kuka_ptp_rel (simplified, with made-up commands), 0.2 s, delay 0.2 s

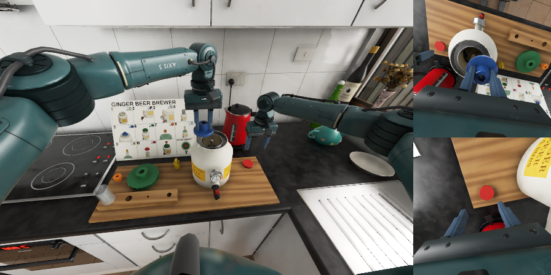R joints 91 42 -98 75 93 -83 33, 555 -280 129, 0 0 -100, 1 100 0, 69. L joints 109 -2 -99 56 -69 93 -123, 520 -44 275, -1 0 -100, 0 100 0, 31. Torso joints 494. Base. Camera 116 -10 535, 79 -9 -61, -11 -99 0

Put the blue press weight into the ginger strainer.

R: PTP_REL {A1 -0.99, A2 -0.14, A3 -0.02, A4 -0.41, A5 -0.43, A6 0.87, A7 -0.17}
L: PTP_REL {A1 -0.89, A2 -1.11, A3 -0.34, A4 -1.20, A5 -0.41, A6 -0.56, A7 -0.17}
L: GRIP(23.5)
